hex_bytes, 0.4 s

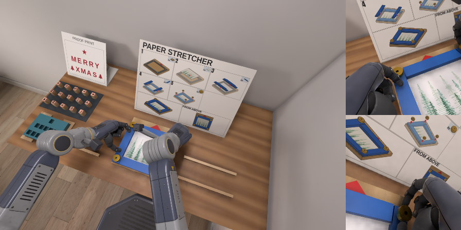R 31 635 224, 0 100 0, 56 0 83, 16, tips 15 26 106, 21 69 108, 7 45 66, -10 41 59, -22 41 53. L -168 623 217, 40 90 -14, -32 -1 -95, 46, tips 14 -5 123, 15 -89 124, 7 -43 74, -10 -40 66, -21 -39 59. Base. Camera 1470, 3 88 47, 100 -4 0

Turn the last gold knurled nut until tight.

800800800800800800F2F7D285A80282678F7F58007FF81380180081A80280280F8008008008008008008DD800800800800800800800800800800800800800800800800800800
